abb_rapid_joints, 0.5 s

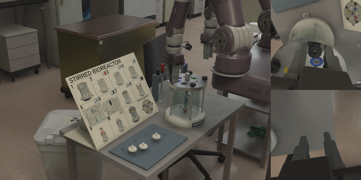R joints 20 28 29 98 0 25 -20, 414 -316 233, 0 0 -100, -1 -100 0, 30. L joints -23 24 34 101 0 21 89, 384 54 224, 0 0 -100, 91 -41 0, 34. Torso joints 843. Base. Camera -407 1241 782, 59 -70 -40, -76 -65 0
T_ROB_R: MoveAbsJ [19.8,27.6,28.7,98.1,0.4,25.4,-19.9], vmax, fine, tool0;
T_ROB_R: g_MoveTo 30.1;
T_ROB_L: MoveAbsJ [-22.7,23.7,34.1,100.7,-0.1,21.2,88.8], vmax, fine, tool0;
T_ROB_L: g_MoveTo 33.7;
Set_torso [843.5];
Set_base [0.0,0.0,0.0];

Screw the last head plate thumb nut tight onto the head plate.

T_ROB_R: MoveAbsJ [19.8,27.7,28.6,98.0,0.4,25.5,-19.8], vmax, fine, tool0;
T_ROB_L: MoveAbsJ [-22.8,23.9,34.0,100.5,-0.2,21.4,88.5], vmax, fine, tool0;
T_ROB_L: g_MoveTo 0.0;
Set_base [0.0,0.1,0.0];
